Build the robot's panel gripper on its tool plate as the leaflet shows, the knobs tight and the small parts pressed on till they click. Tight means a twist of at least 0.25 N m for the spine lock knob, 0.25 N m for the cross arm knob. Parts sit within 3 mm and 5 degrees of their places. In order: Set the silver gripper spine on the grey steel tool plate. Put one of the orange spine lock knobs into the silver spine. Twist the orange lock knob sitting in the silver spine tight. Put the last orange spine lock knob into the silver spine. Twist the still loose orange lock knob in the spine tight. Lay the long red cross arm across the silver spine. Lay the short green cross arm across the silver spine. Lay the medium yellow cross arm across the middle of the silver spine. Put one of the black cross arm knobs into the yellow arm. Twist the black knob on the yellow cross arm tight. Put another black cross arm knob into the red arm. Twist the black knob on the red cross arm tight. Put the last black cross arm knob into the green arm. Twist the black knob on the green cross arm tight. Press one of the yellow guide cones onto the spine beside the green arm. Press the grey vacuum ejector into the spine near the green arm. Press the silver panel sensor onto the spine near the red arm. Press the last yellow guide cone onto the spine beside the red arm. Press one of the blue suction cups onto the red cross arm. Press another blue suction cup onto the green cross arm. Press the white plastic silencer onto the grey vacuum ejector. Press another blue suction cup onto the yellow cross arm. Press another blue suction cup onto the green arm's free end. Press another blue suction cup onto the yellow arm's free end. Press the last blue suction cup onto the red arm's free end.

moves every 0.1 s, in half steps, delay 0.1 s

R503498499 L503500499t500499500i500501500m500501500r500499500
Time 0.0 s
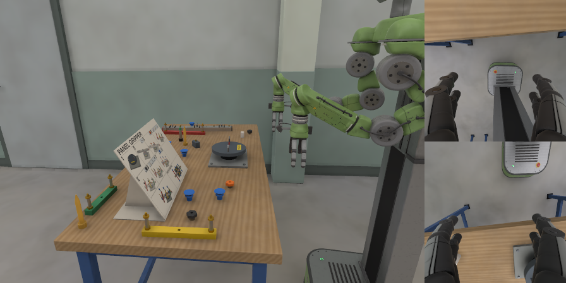C519 R593606622500600500479500402126t518426647i518574647m482574647r482426647e654571585 L587606507500600500521500598126t518574647i518426647m482426647r482574647e653569477

R501498503500494500500t500506500i500494500m500494500r500506500 Lt500494500i500506500m500506500r500494500
R500500506500482500500t500512500i500489500m500489500r500511500 Lt500488500i500512500m500512500r500488500
R496502513500462500500i500489500m500489500r500511500e496490505 Lt500488500i500512500m500512500r500488500
R493502521502440501500t500509499i500489499m500489499r500511499 Lt500491500i500511500m500511500r500489500
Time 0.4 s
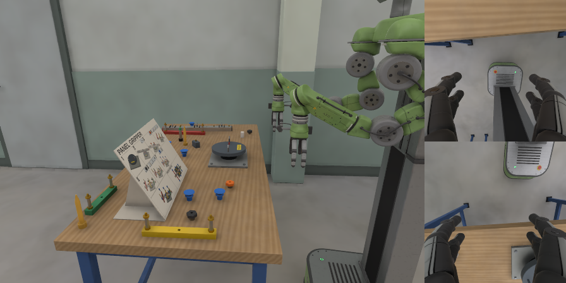C519 R593607623500600500487500401115t518435647i518566647m482566647r482434647e654571585 L587606507500600500521500598114t518565647i518435647m482435647r482565647e653569477

R489502530501420503500t500506500i500489500m500489500r500511500 Lt500494500i500511500m500511500r500489500
R489504534500408500500t500505500i500489500m500489500r500511500 Lt500495500i500511500m500511500r500489500
R489504536500402500500t500506500i500488500m500488500r500512500 Lt500495500i500511500m500511500r500489500
R489504536502400501500t500507500i500489500m500489500r500511500 Lt500494500i500511500m500511500r500489500
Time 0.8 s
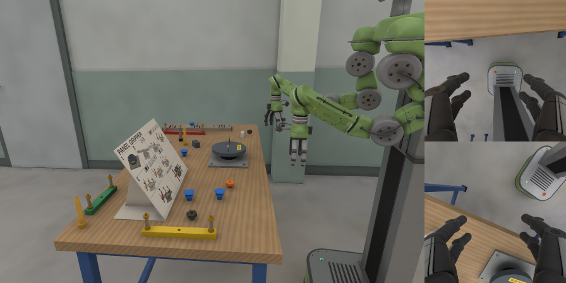C519 R590608630501600500544499410094t518443647i518553647m482553647r482447647e652568588 L587606507500600500521500598093t518556647i518448647m482448647r482552647e653569477

R489504536501398503500t500508500i500489500m500489500r500511500 Lt500492500i500511500m500511500r500489500
R489502536501400503500t500508500i500495500m500495500r500505500 Lt500492500i500511500m500511500r500489500
R489502536501400503500t500508500i500495500m500495500r500505500 Lt500491500i500512500m500512500r500488500
R488504538502400501500t500509500i500497500m500497500r500503500 Lt500491500i500510500m500510500r500490500
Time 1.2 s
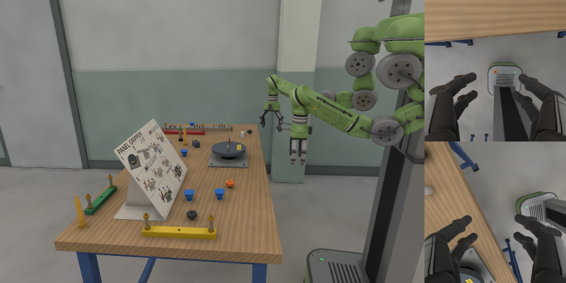C519 R587609637500600499592500462074t518452647i518542647m482542647r482458647e648563592 L587606507500600500521500598071t518548647i518460647m482460647r482540647e653569477

R486504538502398501500t499500500i500495500m500495500r500505500 Lt500491500i500505500m500505500r500495500
R487504536502398501500t500511499i500479497m500479497r500521497 Lt500490500i500504500m500504500r500496500
R489504536502400501500t500503500i500499500m500499500r500501500 Lt500499499i500503499m500503499r500497499
R489504536499400502500t500511499i500490498m500490498r500510498 Lt500492499i500515497m500515497r500485497
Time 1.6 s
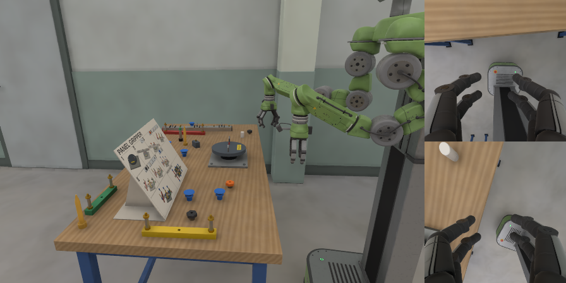C519 R584610646501600500591499540050t518463646i518529646m482529646r482471646e643558598 L587606507500600500521500598051t518536647i518468647m482468647r482532647e653569477

R489502534499404502500t500498500i500510501m500510501r500490501 Lt500497500i500501500m500501500r500499500
R490502531502412501500t500498500 Lt500495500
R493502523502432501500 Li500493501m500493501r500507501
R495500515501454503500e490506512 L501498498
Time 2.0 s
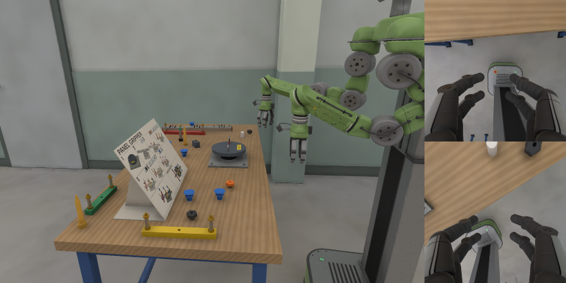C519 R582611653501600500555500583059t518462646i518537647m482537647r482463647e640555602 L587606507500600500521500598045t518532646i518471646m482471646r482529646e653569477

R498498508501474503500e496512507 Lt500499500
Re497508503
R503496499500498500500
hold
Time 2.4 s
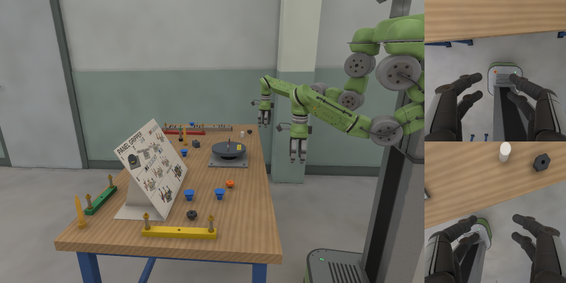C519 R581611654500600500541500591061t518461646i518539647m482539647r482461647e639555604 L587606507500600500521500598046t518531646i518469646m482469646r482531646e653569477

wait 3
R503498497 L503500497
R503496497
hold
hold
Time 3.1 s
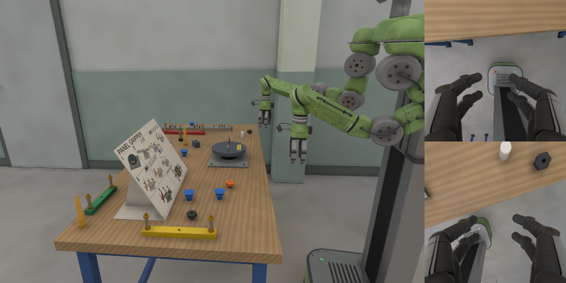C519 R582611654500600500541500591061t518461646i518539647m482539647r482461647e639555603 L587606507500600500521500598046t518531646i518469646m482469646r482531646e653569477

R501498498
L503496499
R501488498e500492500 L503488499e500494500
R503472499e500480500 L503474499e497480501
R503456499e498466499 L501458498e497466501
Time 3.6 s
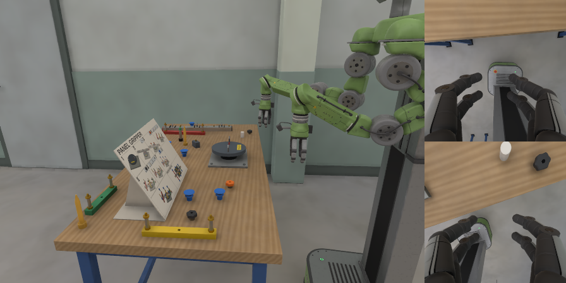C519 R581609654500600500541500591061t518461646i518539647m482539647r482461647e639554603 L587604507500600500521500598046t518531646i518469646m482469646r482531646e653568477

R503452499e498460499 L501454496e497458501
R501454496e498458499 L501456496e500458500
R501458496e498458499 L503458499e500458500
R501458498e500456500 L503456499e500456500
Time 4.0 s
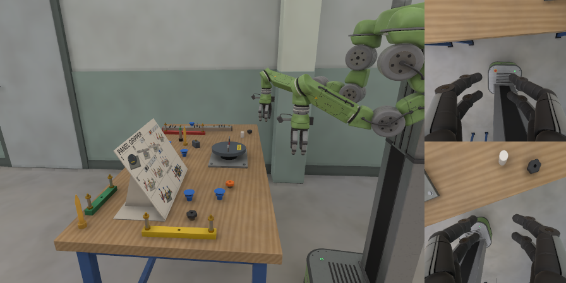C519 R582600654500600500541500591061t518461646i518539647m482539647r482461647e639547604 L587596507500600500521500598046t518531646i518469646m482469646r482531646e653561477

R503456499e500456500 L503456499e500456500
R503454499e500456500 L501456498e500456500
R503458497e500458500 L501458498e500458500
R501466496e500462500 L501466498e500466500
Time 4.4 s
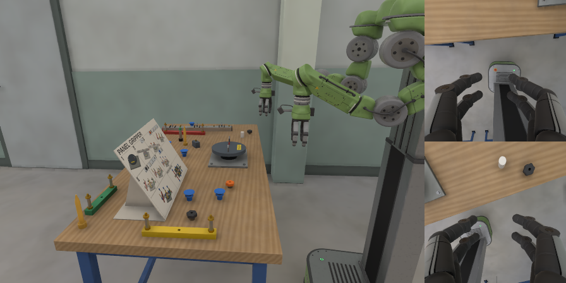C519 R582592654500600500541500591061t518461646i518539647m482539647r482461647e639538604 L587587507500600500521500598046t518531646i518469646m482469646r482531646e653552477

R501480498e500476500 L503482499e503482499
R503492499
R503498499
hold
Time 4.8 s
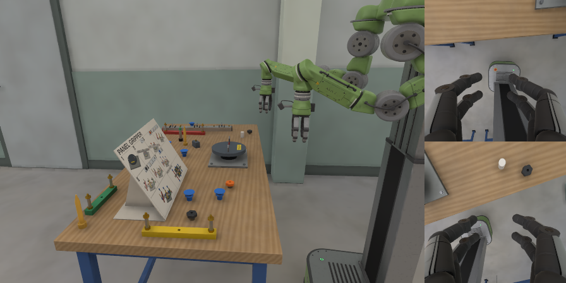C519 R582589654500600500541500591061t518461646i518539647m482539647r482461647e639533603 L587584507500600500521500598046t518531646i518469646m482469646r482531646e653547477

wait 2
B502497501
B505491504
B509484509
L499500504500500500500 B513477513
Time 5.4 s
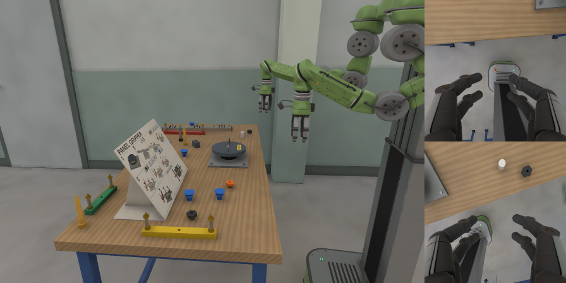C519 R581588654500600500541500591061t518461646i518539647m482539647r482461647e638533605 L587583507500600500521500598046t518531646i518469646m482469646r482531646e652547478

B518469516
B522462519
B526456523
B529451526
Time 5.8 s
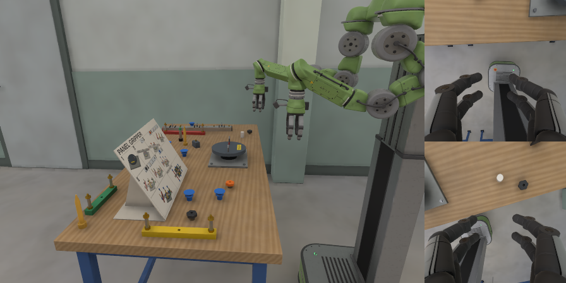C519 R569588665500600500536500593061t518461646i518539647m482539647r482461647e627533620 L582583518500600500516500599046t518531646i518469646m482469646r482531646e649547494

B532446528
B534443530
B537440532
B538438533
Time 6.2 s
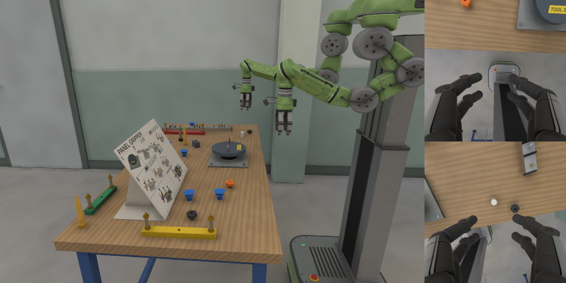C519 R551588678500600500529500596061t518461646i518539647m482539647r482461647e615533635 L575583532500600500509500600046t518531646i518469646m482469646r482531646e644547511

B539436534
B538436534
B538436534
B537438533
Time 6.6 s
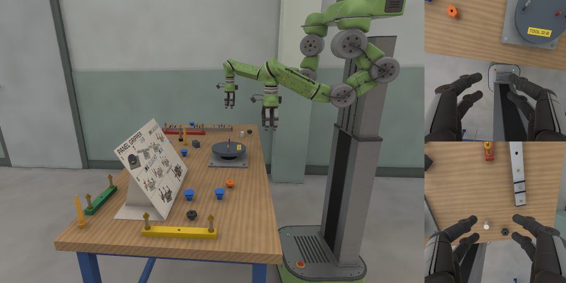C519 R526589693500600500520500598061t518461646i518539647m482539647r482461647e594533656 L564584551500600500499500600046t518531646i518469646m482469646r482531646e635547536

B536440531
B534443530
B532447528
B529452526
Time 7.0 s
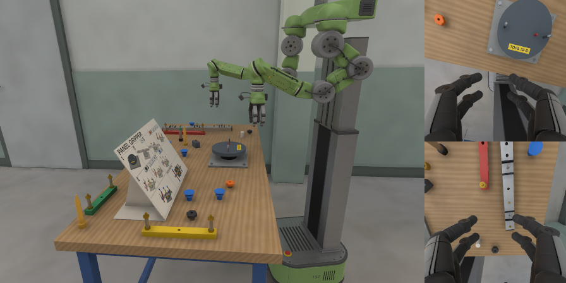C519 R499589707500600500510500599061t518461646i518539647m482539647r482461647e567533679 L551584569500600500489500599046t518531646i518469646m482469646r482531646e622547563

B525458522
B521464519
B517470515
B513477512
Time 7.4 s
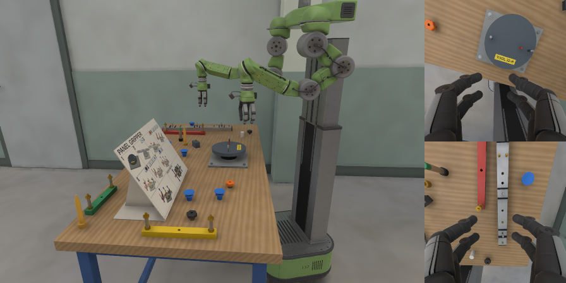C519 R482589713500600500504500600061t518461646i518539647m482539647r482461647e555533687 L542584578500600500483500599046t518531646i518469646m482469646r482531646e615547574

B509484508
B504492504
hold
hold
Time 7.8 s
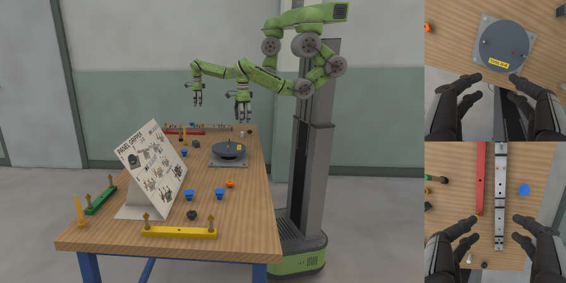C519 R475589716500600499502501600061t518461646i518539647m482539647r482461647e549533691 L538584582500600500481500598046t518531646i518469646m482469646r482531646e611547580

hold
hold
hold
hold
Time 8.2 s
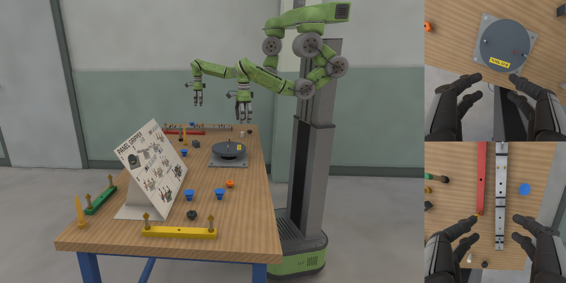C519 R476588715500600500502500600061t518461646i518539647m482539647r482461647e549533691 L539583581500600500481500598046t518531646i518469646m482469646r482531646e611547580

R502506501 L502506501
R504516499e500518500 L504518499e500518500
R505532497e500534500 L505534497e500534500
R503548497e498546499 L503548497e498548499
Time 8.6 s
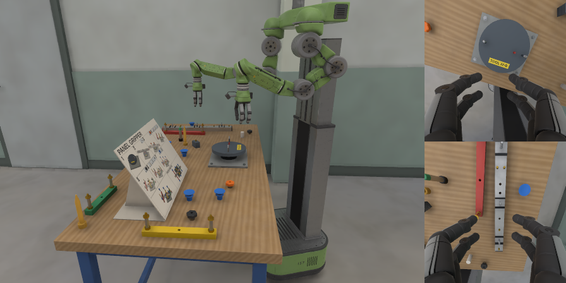C519 R476590715500600500502500600061t518461646i518539647m482539647r482461647e549534691 L538585582500600500481500598046t518531646i518469646m482469646r482531646e611549580

R501552496e498548499 L503552497e498552499
R501548498e498550499 L501550498e498550499
R503544499e500548500 L502546501e498548499
R503544499e500548500 L502546501e500546500
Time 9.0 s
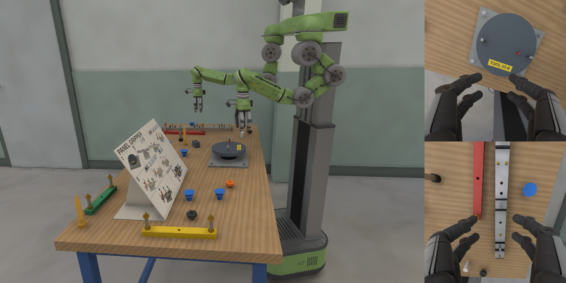C519 R476601715500600500502500600061t518461646i518539647m482539647r482461647e549544691 L539595582500600500481500598046t518531646i518469646m482469646r482531646e611559580

R504542499e500546500 L504544499e500544500
R503534499e497540501 L503536497e498538499
R503520499e496530501 L503522499e496528501
Re497514501 Le498512499
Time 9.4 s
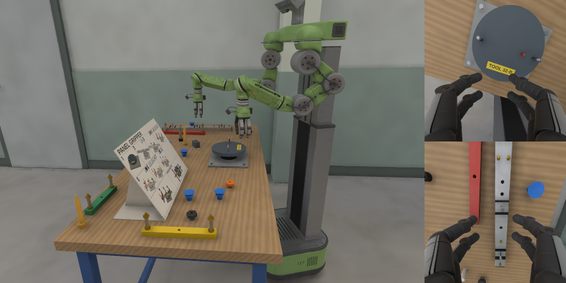C519 R476609715500600500502500600061t518461646i518539647m482539647r482461647e549553691 L539605582500600500481500598046t518531646i518469646m482469646r482531646e611568580

hold
hold
hold
hold
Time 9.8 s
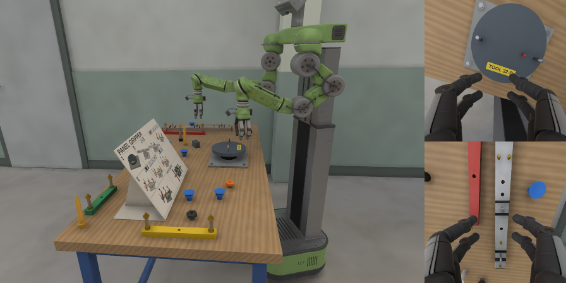C519 R476610715500600500502500600061t518461646i518539647m482539647r482461647e549555691 L539606582500600500481500598046t518531646i518469646m482469646r482531646e611569580

R498508506500502500500
R491518514
R485534522502504501500
R481548526
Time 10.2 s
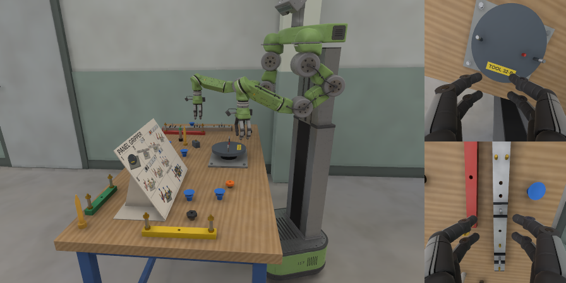C519 R474613717501600500503500600061t518461646i518539647m482539647r482461647e547556692 L539606582500600500481500598046t518531646i518469646m482469646r482531646e611569580

R488564519
R495574509
R502574501
R503564497
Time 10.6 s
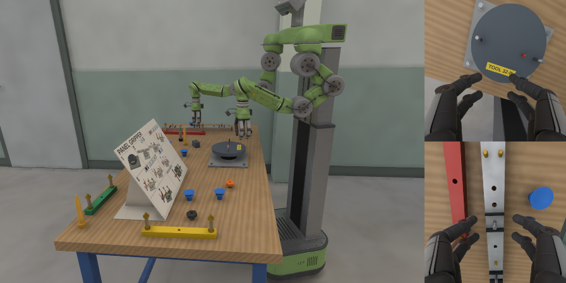C519 R472629720501600500504500600061t518461646i518539647m482539647r482461647e544562694 L538606582500600500481500598046t518531646i518469646m482469646r482531646e611569580

R503546497
R503528499
R503512499
hold
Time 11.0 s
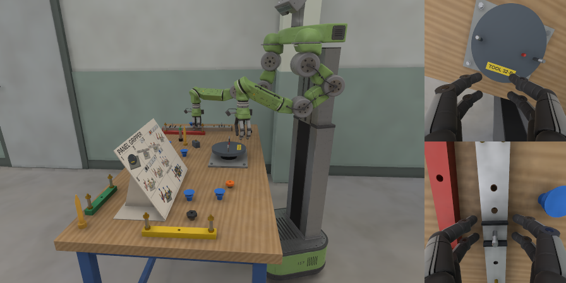C519 R472636720500600500504500600061t518461646i518539647m482539647r482461647e544565694 L539606582500600500481500598046t518531646i518469646m482469646r482531646e611569580

hold
hold
Rt500506500i500494500m500494500r500506500
Rt500511500i500489500m500489500r500511500
Rt500512500i500488500m500488500r500512500
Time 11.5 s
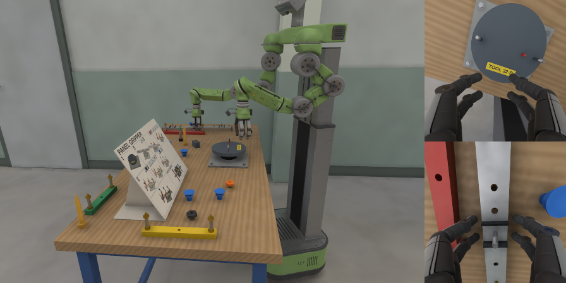C519 R472636720500600500504500600052t518466646i518534647m482534647r482466647e544565694 L539606582500600500481500598046t518531646i518469646m482469646r482531646e611569580

Rt500512500i500488500m500488500r500512500
Rt500503499i500495499m500495499r500505499
Rt500511497i500483495m500484495r500517495
Rt500521492i500469487m500470487r500530487
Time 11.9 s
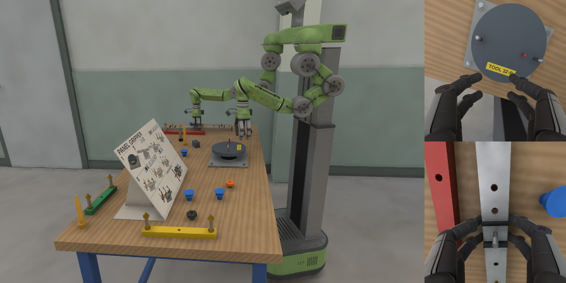C519 R472636720500600500504500600037t518473646i518527647m482527647r482473647e544565694 L539606582500600500481500598046t518531646i518469646m482469646r482531646e611569580

Rt500528488i500461481m500461481r500539481
hold
Rm500463482
hold
Rr500537482
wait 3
R502494501
hold
hold
R503490499 L503494499
R503478499e497478501 L503484499e498484499
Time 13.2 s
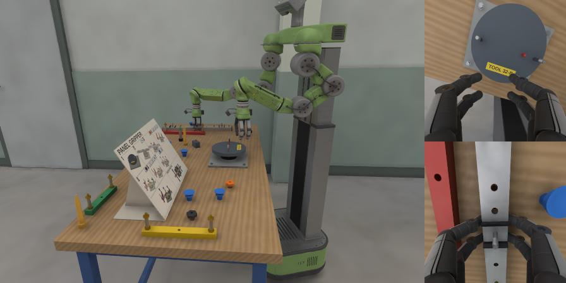C519 R472636720500600500504500600033t518476646i518525646m482525646r482475646e544565694 L538606582500600500481500598046t518531646i518469646m482469646r482531646e611569580

R501460498e496460501 L505468497e500468500
R501440498e496446501 L505452497e500452500
R503426497e497442501 L505442497e496446501
R503422497e497440501 L505438497e494448500
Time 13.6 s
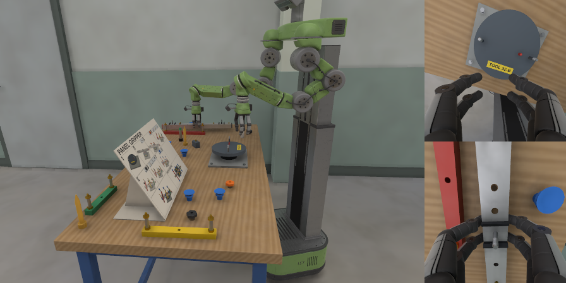C519 R472629720500600500504500600033t518476646i518525646m482525646r482475646e544559694 L538598582500600500481500598046t518531646i518469646m482469646r482531646e611563580

R503430499e497444501 L505442497e494452500
R503444499e497450501 L503450497e496454501
R503450499e497452501 L501456498e498454499
R503460499e496456501 L503468499e500458500
